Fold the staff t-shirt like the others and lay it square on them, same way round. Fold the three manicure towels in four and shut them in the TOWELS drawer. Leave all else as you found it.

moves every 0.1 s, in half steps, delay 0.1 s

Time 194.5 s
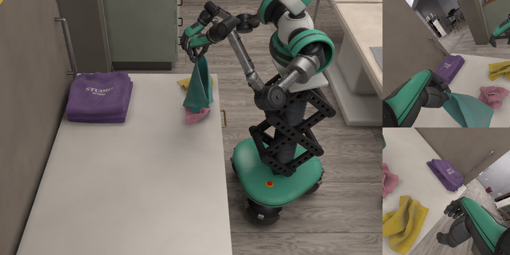C542 R504793728500600500406500467050t515514624i520579625m504579626r487580622l472582609e576790788 L508742625492600504587509452000t509455623i520445625m500443628r487450623l473450609e578759581

R501498498 B501511498
B502519496
B503527495
B504535493
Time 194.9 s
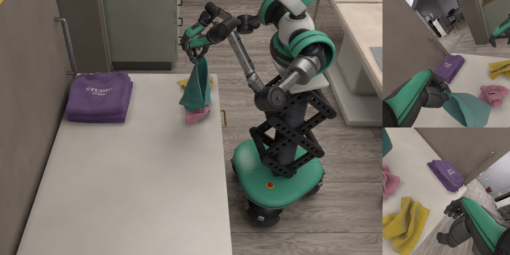C542 R505792725500600500406499467050t515514624i520579625m504579626r487580622l472582609e577790784 L508741623492600504587508452000t509455623i520445625m500443628r487450623l473450609e577759577

B504541492
B505546491
B505551490
B506556489
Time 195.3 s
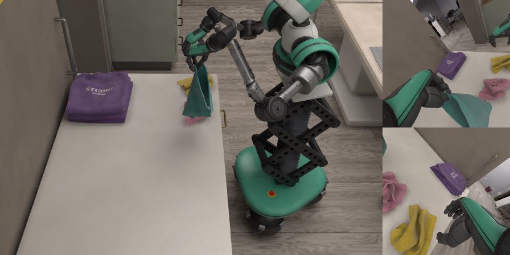C542 R507792710500600500405500469050t515514624i520579625m504579626r487580622l472582609e580790768 L508742608493600504586508450000t509455623i520445625m500443628r487450623l473450609e576759561

R500500498 B506560488
B507563487
B507566487
B507567487
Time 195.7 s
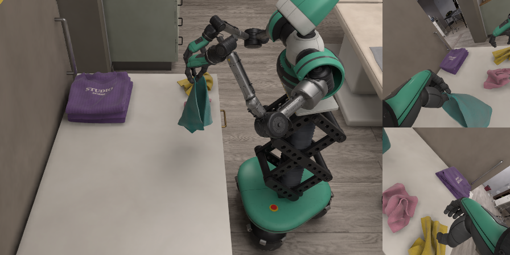C542 R509792689500600500404500473050t515514624i520579625m504579626r487580622l472582609e584790744 L506742587493600504584509447000t509455623i520445625m500443628r487450622l473450609e573759538

B507568487
B508568486
B508568486
B507566487
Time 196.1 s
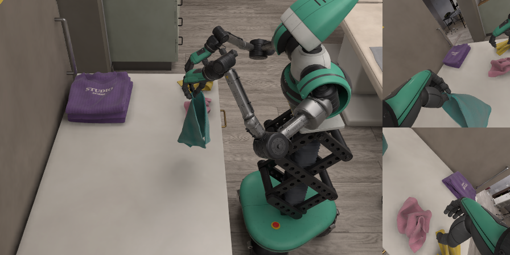C542 R510792664499600500403500477050t515514624i520579625m504579626r487580622l472582609e588790717 L504742562493600505582509443000t509455623i520445625m500443628r487450622l473450609e568759511

B506563488
B506559489
B506555489
B506550490
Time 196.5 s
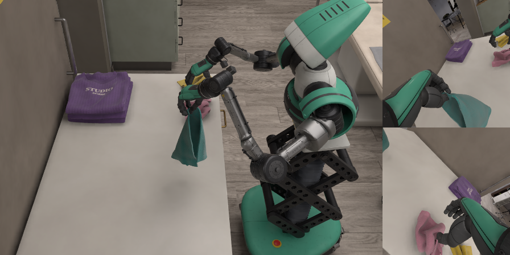C542 R511792641500600500402500480050t515514624i520579625m504579626r487580622l472582609e590790691 L501742539493600505580509441000t509455623i520445625m500443628r487450622l473450609e563759486

B505545491
B504539492
B503533493
B502526495
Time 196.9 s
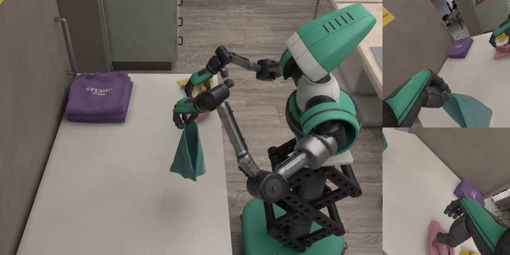C542 R510792625500600500401500483050t515514624i520579625m504579626r487580622l472582609e591790672 L497742523493600505578509438000t509455623i520445625m500443628r487450622l473450609e558759468

B502518497
B501510498
hold
hold
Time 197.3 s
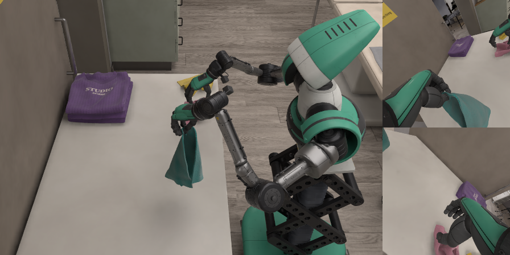C542 R510792617500600500401500484050t515514624i520579625m504579626r487580622l472582609e592790664 L496742516493600506578509437000t509455623i520445625m500443628r487450622l473450609e556759460

hold
hold
hold
hold
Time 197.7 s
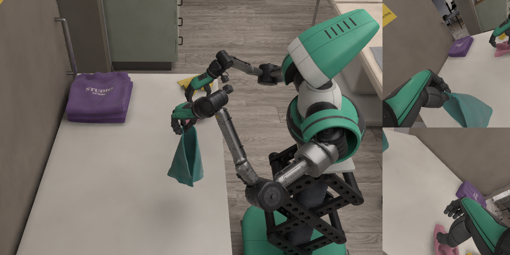C542 R511792618500600500401500484050t515514624i520579625m504579626r487580622l472582609e592790664 L496742517493600505578509437000t509455623i520445625m500443628r487450622l473450609e556759460

hold
hold
hold
L517500487500494500500
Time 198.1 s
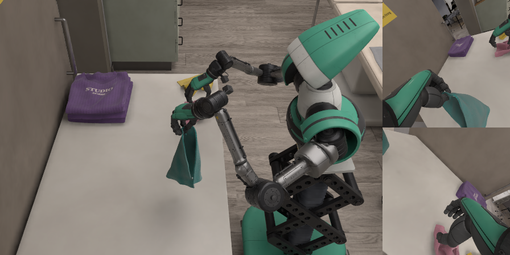C542 R510793618500600500401500484050t515514624i520579625m504579626r487580622l472582609e592790664 L496742517493600505578509437000t509455623i520445625m500443628r487450622l473450609e556759460

L534500473500486500500e528498464
L548500461500476500500e544492445
L554502459500470500500e548494446
L549506465500468500500e543498458
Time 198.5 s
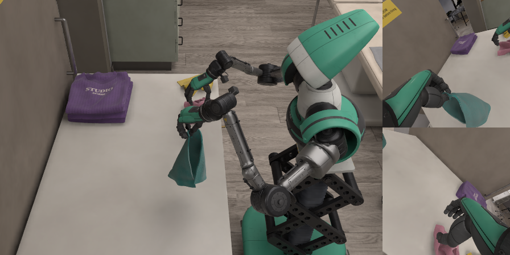C542 R510793618500600500401500484050t515514624i520579625m504579626r487580622l472582609e592790664 L502742512492600505583509445000t509455623i520445625m500443628r487450622l473450609e562759454

L537510474500468498500e538490463
L523512484500468498500e535480466
L515514492500470498500
L503524503500478498500
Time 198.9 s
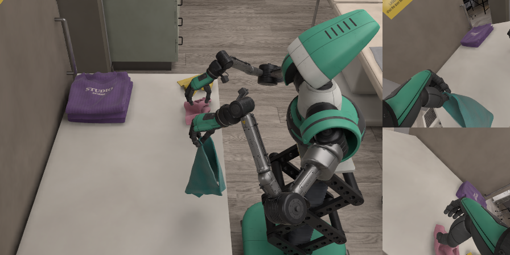C542 R511793618500600500401500484050t515514624i520579625m504579626r487580622l472582609e592790664 L510744506492600503594509467000t509455623i520444625m500443628r487450623l473450609e571757445

L489538515500488498500
L476552527500496498500
L468558537499500496500
L465554540499500494500
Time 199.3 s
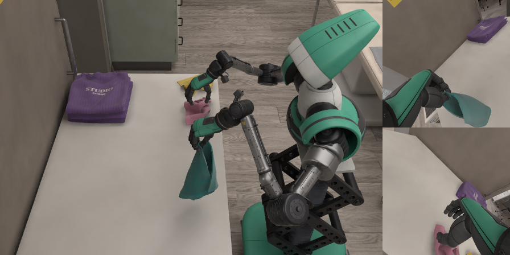C542 R511792618500600500401500484050t515514624i520579625m504579626r487580622l472582609e592790664 L509752508493600502597508477000t509455623i520444625m500443628r487450623l473450609e571759445

L463544542499500494500
L462538545499500494500
L462536547499500494500
L462538547499500496500
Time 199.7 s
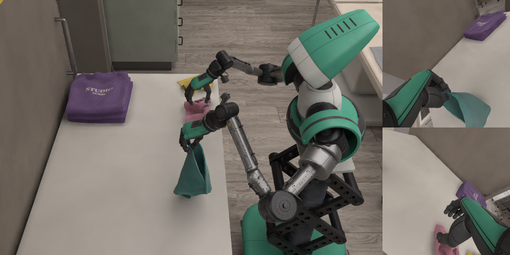C542 R511792618500600500401500484050t515514624i520579625m504579626r487580622l472582609e592790664 L501762517497600501597503476000t509455623i520444625m500443628r487450623l473450609e565763452

L464540544499500496500
L465542542
L467542540500498498500
L467546540
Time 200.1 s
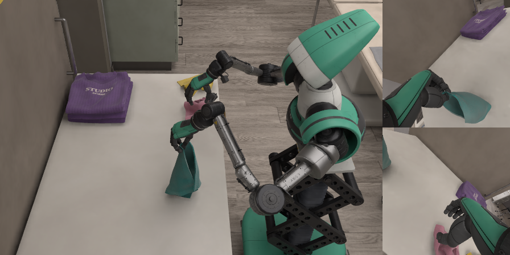C542 R510792618500600500401500484050t515514624i520579625m504579626r487580622l472582609e592790664 L493771527501600500597499476000t509455623i520444625m500443628r487450623l473450609e558766460

L468548537500500498500
L468548537
L468548537
L469548539500500500500
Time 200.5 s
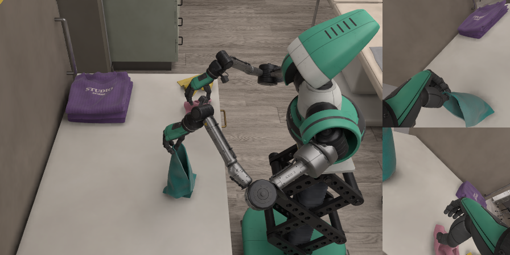C542 R510792618500600500401500484050t515514624i520579625m504579626r487580622l472582609e592790664 L486781535503600499597497476000t509455623i520444625m500443628r487450623l473450609e555769468

L471548539500500498500
L470548537
L470550537
L470550537500498500500
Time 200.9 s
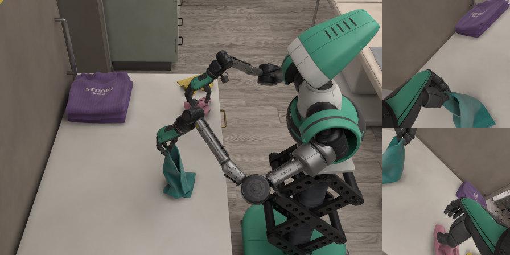C542 R511792618500600500401500484050t515514624i520579625m504579626r487580622l472582609e592790664 L480791543504600499597496476000t509455623i520444625m500443628r487450623l473450609e552772476

L470550537
L470550537500500500500e489504536
L472552536
L470550535
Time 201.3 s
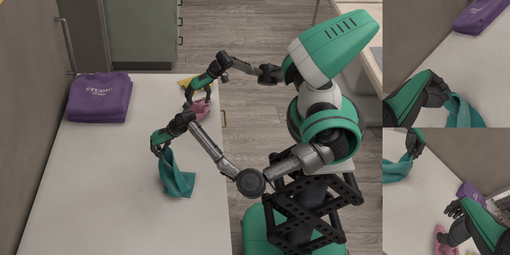C542 R511793618500600500401500484050t515514624i520579625m504579626r487580622l472582609e592790664 L473802551505600499597495476000t509455623i520444625m500443628r487450623l473450609e550773484

L470548535
L470548537500498500500
L471548539
L469546539
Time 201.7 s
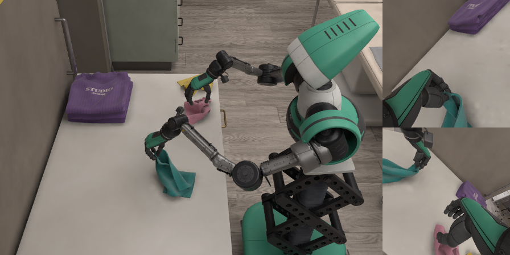C542 R511792618500600500401500484050t515514624i520579625m504579626r487580622l472582609e592790664 L466813559505600499597495477000t509455623i520444625m500443628r487450623l473450609e548774494

L469544539
L473534532
L481524523
L490512511
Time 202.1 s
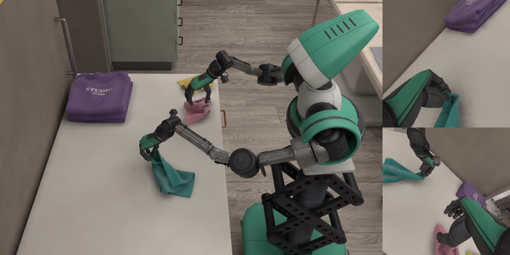C542 R510793618500600500401500484050t515514624i520579625m504579626r487580622l472582609e592790664 L460822567505600499597494477000t509455623i520444625m500443628r487450623l473450609e547773507

hold
L500498500500500500500
hold
hold
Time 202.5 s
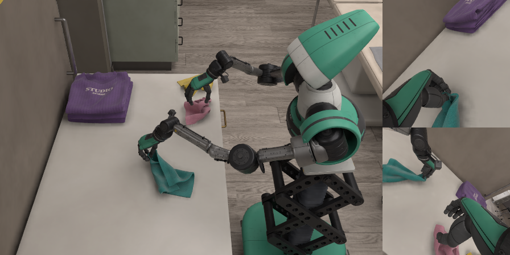C542 R511792618500600500401500484050t515514624i520579625m504579626r487580622l472582609e592790664 L459824569505600499597495477000t509455623i520444625m500443628r487450623l473450609e547772510

hold
hold
L500498498
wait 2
L500500498
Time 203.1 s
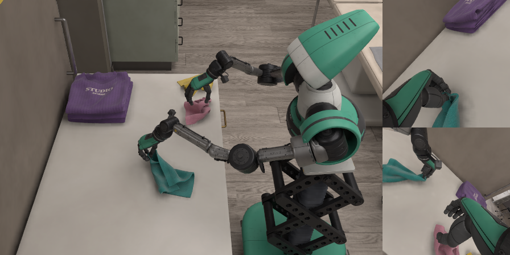C542 R511792618500600500401500484050t515514624i520579625m504579626r487580622l472582609e592790664 L459824568505600499597495477000t509455623i520444625m500443628r487450623l473450609e547772510

hold
L500500500
Lt511464478i500520490
Lt509477488i500511495m504510494r500496500l499494501
L500500500t507503499i501496499m503497497r500485501l498487501
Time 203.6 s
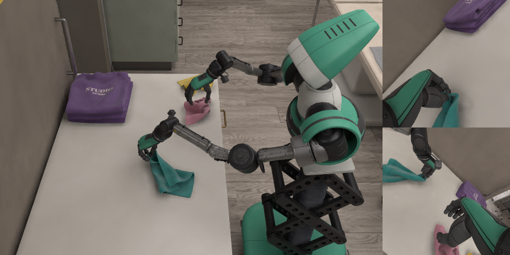C542 R510792618500600500401500484050t515514624i520579625m504579626r487580622l472582609e592790664 L459824568505600499597495477000t509455623i520444625m500443628r487450623l473450609e547772510

Lt505520501i500487500m502489498r500484499l500480500
Lt506523502i500486501m502489498r501488499
Lt504521502i500489501m502491499r501492499l501492499
Lt501507500i500496500m501497499r500496500l501496499
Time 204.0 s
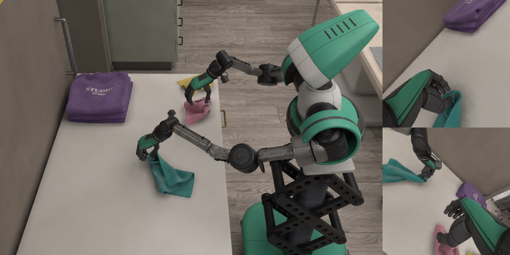C542 R510792618500600500401500484050t515514624i520579625m504579626r487580622l472582609e592790664 L459824568505600499597495477021t515470624i521434625m503433626r487434622l472432610e547772511

Lt499500500i500500501
Li500501500
L499500502i500501500
L499502502
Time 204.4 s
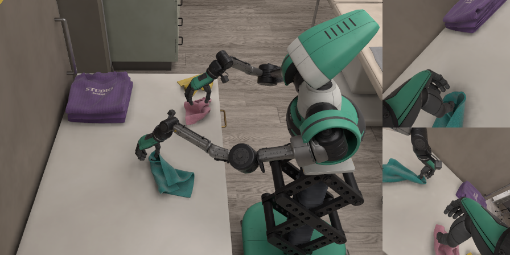C542 R511792618500600500401500484050t515514624i520579625m504579626r487580622l472582609e592790664 L459824568505600499597495477031t515476624i521430626m504430625r487430622l473428609e547772511

L499502502
L498504500
L499502502
L499502502e499490502
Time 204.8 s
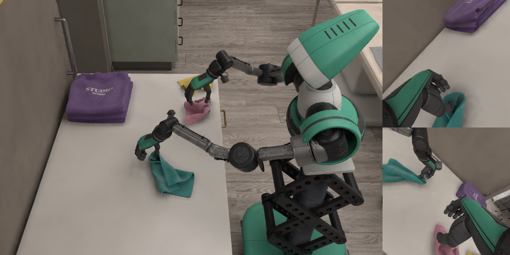C542 R511792618500600500401500484050t515514624i520579625m504579626r487580622l472582609e592790664 L458825569505600499597495477031t515476624i521431625m504430625r487430622l473428609e547771512

L499502502e496488501
L498502500e496490501
L499504502e499494502
L499502502e499492502
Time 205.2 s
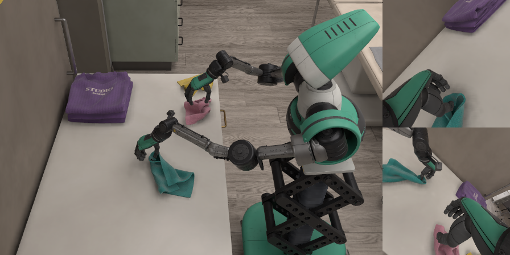C542 R511793618500600500401500484050t515514624i520579625m504579626r487580622l472582609e592790664 L458826569505600499597495477031t515476624i521431625m504430625r487430622l473428609e546770512

L499504502e499492502
Le499492502
L500502502
hold
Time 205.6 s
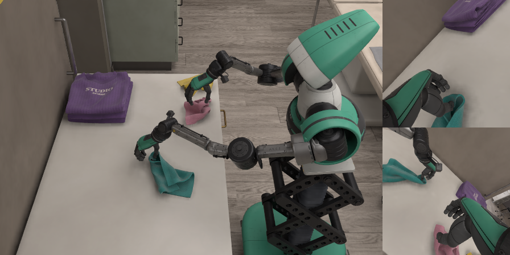C542 R511793618500600500401500484050t515514624i520579625m504579626r487580622l472582609e592790664 L457826570505600499597495477031t515476624i521431625m504430625r487430622l473428609e546768513

L500500500
hold
hold
L499500502t500501500i500499500m500499500r500499500l500499500
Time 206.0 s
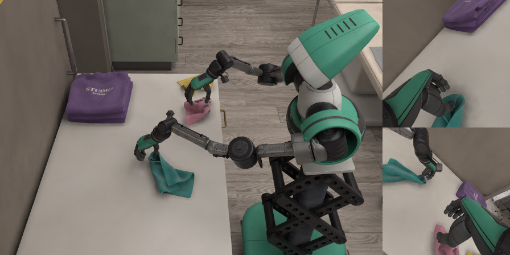C542 R510793618500600500401500484050t515514624i520579625m504579626r487580622l472582609e592790664 L457826570505600499597495477031t515476624i521431625m504430625r487430622l473428609e546768513

L487494514t500506500i500494500m500494500r500493500l500494500e499476535
L479482524t500508500i500492500m500492500r500492500l500493500e503456567
L481460521500502502500l500494500e501460543
L492442508501504504500e491474488
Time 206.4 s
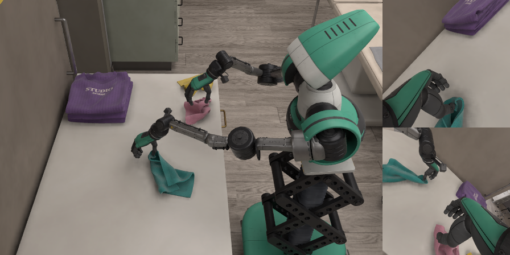C542 R510792618500600500401500484050t515514624i520579625m504579626r487580622l472582609e592790664 L454824573506600499597494477043t515482624i521424625m504424625r487423622l473422609e546763521

L503428489501504506500
L516420475501504506500
L525434469501506506500
L529454468501508504500
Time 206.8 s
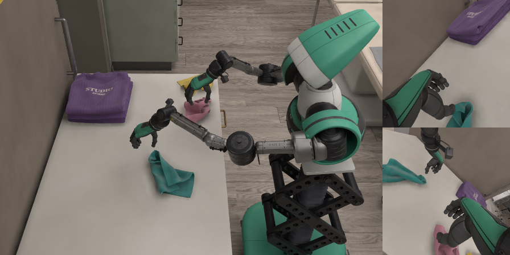C542 R510792618500600500401500484050t515514624i520579625m504579626r487580622l472582609e592790664 L456809571501600499596499473046t515484624i521422625m504422625r487422622l473420609e543759511

L530474465500508502500
L530484463500508500500
L533490459501510498500
L534490456501510498500e512502433
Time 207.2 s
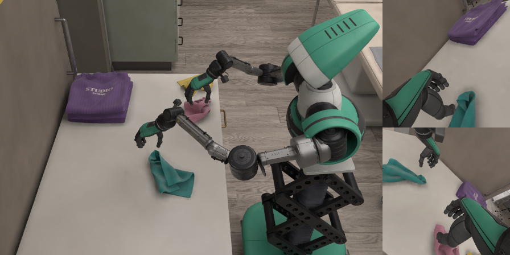C542 R510793618500600500401500484050t515514624i520579625m504579626r487580622l472582609e592790664 L462804563499600500595501468046t515484624i521422625m504422625r487422622l473420609e544760494

L536492454500510500500e514500434
L538492453500508500500
L541494450500508498500
L544494447500510498500
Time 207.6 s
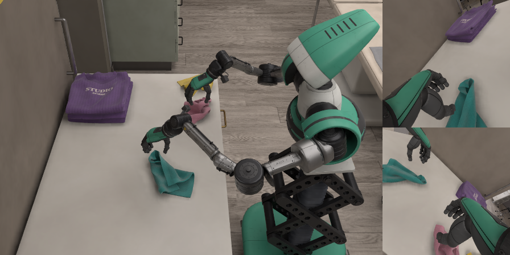C542 R510792618500600500401500484050t515514624i520579625m504579626r487580622l472582609e592790664 L470802553499600500592501461046t515484624i521422625m504422625r487422622l473420609e547761480

L546494445500510500500
L549494442500510500500
L551494440500510498500
L552496437500508498500
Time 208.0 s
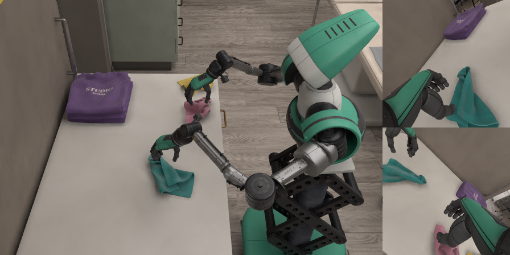C542 R510793618500600500401500484050t515514624i520579625m504579626r487580622l472582609e592790664 L480801541499600500589501455046t515484624i521422625m504422625r487422622l473420609e554762465

L555496434500508498500e552488431
L556496430500510500500e561484431
L560496427500510500500e569482431
L563498424500510498500
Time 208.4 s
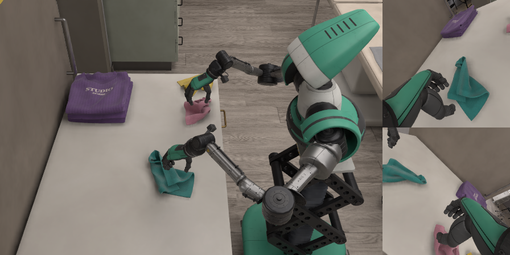C542 R510792618500600500401500484050t515514624i520579625m504579626r487580622l472582609e592790664 L492801527499600500586501449046t515484624i521422625m504422625r487422622l473420609e566760450

L565498421500508498500
L565498421500508498500
L555498432500508498500
L542498448500506500500
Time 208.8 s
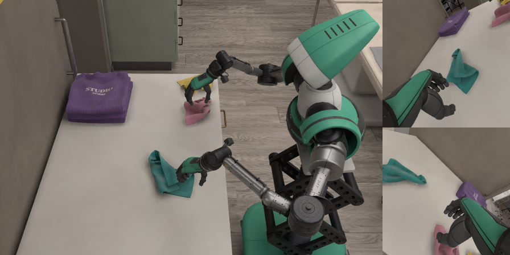C542 R510792618500600500401500484050t515514624i520579625m504579626r487580622l472582609e592790664 L506800510499600500583500444046t515484624i521422625m504422625r487422622l473420609e583755437

L524500471
hold
hold
hold
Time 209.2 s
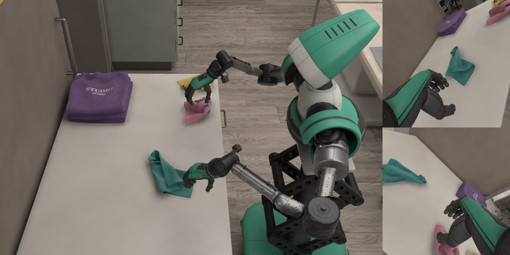C542 R511792618500600500401500484050t515514624i520579625m504579626r487580622l472582609e592790664 L510800505499600500582501442047t515484624i521422625m504422625r487422622l473420609e592752433

R502502500500492500500t500501500i501499500m500499500r500498500l500498500
R504504499500484500500t500504500i500498500m500498500
R506508499500476500500t500501500i500499500m500499500
R508510498500470500500
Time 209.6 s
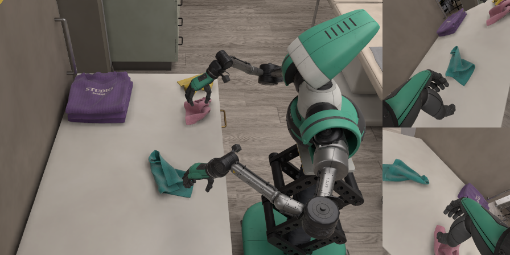C542 R511793618500600500403500476047t515516624i521578626m504578626r487579622l472580609e593790665 L510800505499600500582500442047t515484624i521422625m504422625r487422622l473420609e592752433

R507512496500466500500
R509512496500464500500
R509512496500464500500
R507512496500464500500
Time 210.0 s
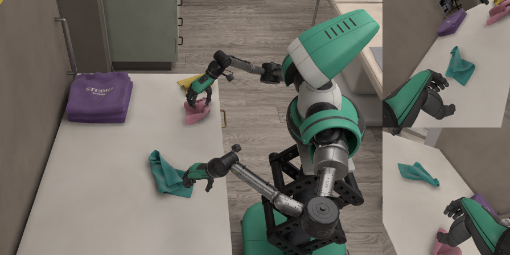C542 R513796617500600500412500452047t515516624i521578626m504578626r487578622l472580609e595790666 L510800505499600500582500442047t515484624i521422625m504422625r487422622l473420609e592752433

R507512496500464500500
R507512496500466500500
R509512496500466500500
R509512496500466500500
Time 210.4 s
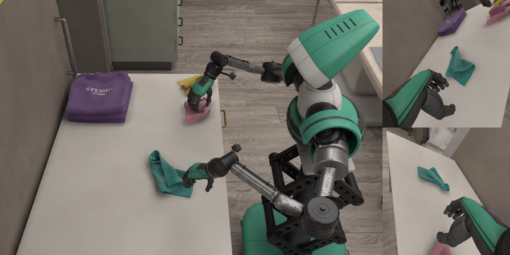C542 R514798616500600500427500431047t515516624i521578626m504578626r487578622l472580609e596789667 L510800505499600500582500442047t515484624i521422625m504422625r487422622l473420609e592752433

R507508496500472500500
R505506497500480500500
R501502498498490500500
R500500500
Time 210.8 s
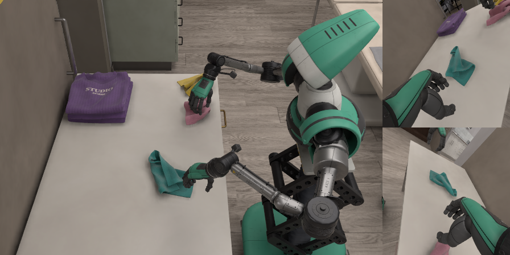C542 R516800615500600500442500419047t515516624i521578626m504578626r487578622l472580609e596789667 L510800505499600500582500442047t515484624i521422625m504422625r487422622l473420609e592752433

R500500500500500500500
hold
L500500500502502500500
L494500501504508501500
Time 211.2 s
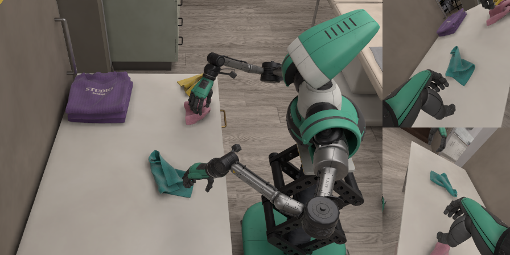C542 R516800615500600500442500419047t515516624i521578626m504578626r487578622l472580609e596789667 L510800505499600500581500442047t515484624i521422625m504422625r487422622l473420609e592752433

L486500503505514503500
L477504508508522506500
L470506512513530509500
L468510512515532509500
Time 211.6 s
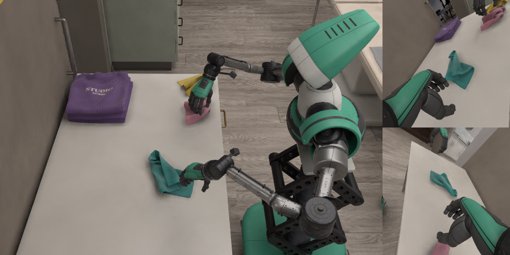C542 R516800615500600500442500419047t515516624i521578626m504578626r487578622l472580609e596789667 L506801507497600505573506432047t515484624i521422625m504422625r487422622l473420609e590753434

L468512510515532509500
L468514512513532511500
L470518512513532511500
L470518512513532511500
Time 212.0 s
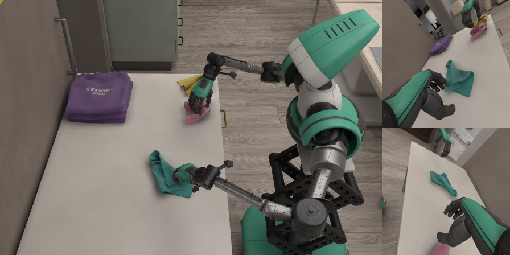C542 R516800615500600500442500419047t515516624i521578626m504578626r487578622l472580609e596789667 L499804510493598517554518418047t515484624i521422625m504422625r487422622l473420609e586757436

L470520512515534511500
L470522512515534509500e462530530
L470524514513532509500
L471526516512532507500
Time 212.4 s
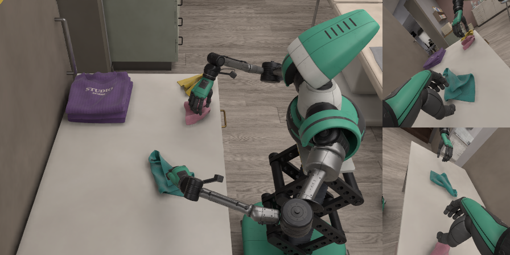C542 R516800615500600500442500419047t515516624i521578626m504578626r487578622l472580609e596789667 L493808513492595530531531410047t515484624i521422625m504422625r487422622l473420609e578764442

L472530520514534505500
L473534525515534502500
L477540533515534502500
L481542538515534502500
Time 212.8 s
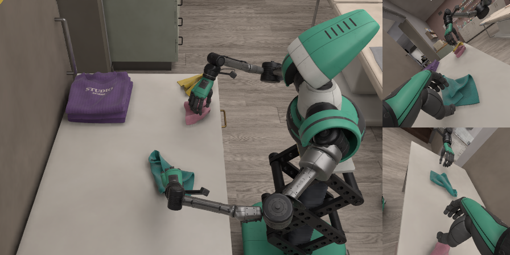C542 R516800615500600500442500419047t515516624i521578626m504578626r487578622l472580609e596789667 L487815519499591541507541409047t515484624i521422625m504422625r487422622l473420609e567771453

L485540539513532501500
L492536541508522500500
L498532542504514501500
L503524534
